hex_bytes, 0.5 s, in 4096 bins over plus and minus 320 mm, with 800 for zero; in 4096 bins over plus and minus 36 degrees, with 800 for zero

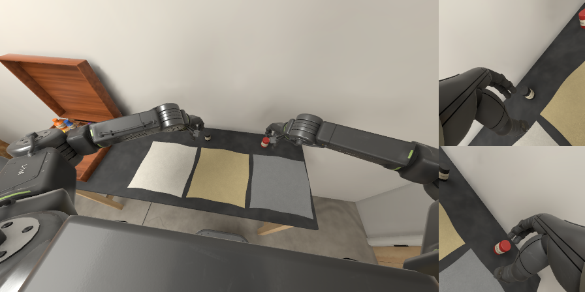R 212 482 362, 0 100 0, -13 0 99, 50, tips 12 8 105, 20 71 106, 5 71 105, -8 34 56, -17 33 50. L -96 484 401, 0 100 1, -38 1 -92, 46, tips 12 -10 104, 20 -69 106, 6 -69 105, -8 -33 55, -18 -33 50. Base. Head 8 55. Camera 1480, 0 82 57, 100 0 0

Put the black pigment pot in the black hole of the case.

8008008008008008005F88008008008008008008008008008008008008008008008008008008008008006D38008008008008008008008008008008008008008008008077787FF800800
